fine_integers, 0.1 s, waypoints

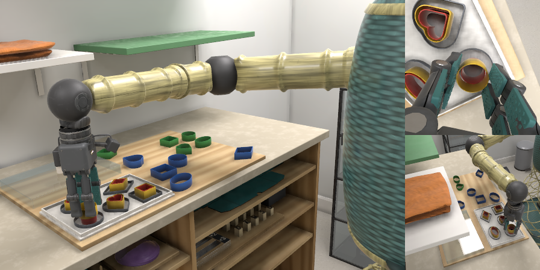R 681 280 62, 0 -1 -100, -50 86 0, 41. Camera 47 834 469, 49 -82 -31, -86 -50 -4
68138,27969,6232,8161,-30277,81,4065

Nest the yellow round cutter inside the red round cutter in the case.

68141,27958,4632,8110,-30293,48,3699
